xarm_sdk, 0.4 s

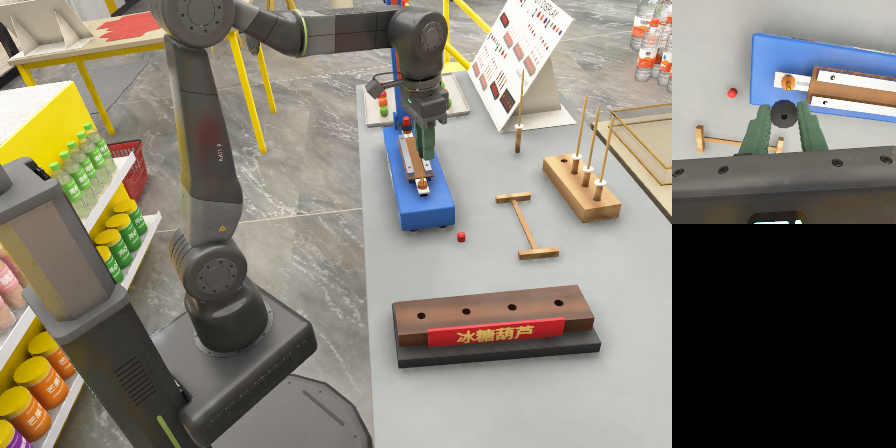R 479 -182 161, 0 0 -100, 51 86 0, 26. Base. Camera -206 -726 664, 50 63 -60, 70 -70 -15
arm.set_servo_cartesian([479.4, -182.3, 161.3, -179.9, 0.1, 149.2])
arm.set_gripper_position(203)
base.move(0.0, 0.0, 0.0)

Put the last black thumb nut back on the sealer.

arm.set_servo_cartesian([476.2, -171.8, 156.3, -179.9, 0.1, 152.2])
arm.set_gripper_position(0)
